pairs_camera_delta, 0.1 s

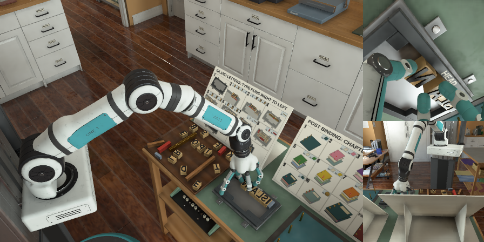R 258 243 1206, 22 83 50, 61 28 -74, 38, tips 0 -27 147, 105 -34 135, 17 23 147, -15 22 147, -106 -35 134. Base. Camera 1057, -5 -73 -68

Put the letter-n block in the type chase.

position x=+8 y=+6 z=-6 rotation rx=-0.6 ry=+0.2 rz=-0.5 grip=-1 index index_x=+5 index_y=-2 index_z=-4 middle middle_x=-2 middle_y=-1 middle_z=-1 ring ring_x=+0 ring_y=+0 ring_z=+0 little little_x=-4 little_y=-1 little_z=-3 | base forward=+0 left=+0 turn_left=+0.0
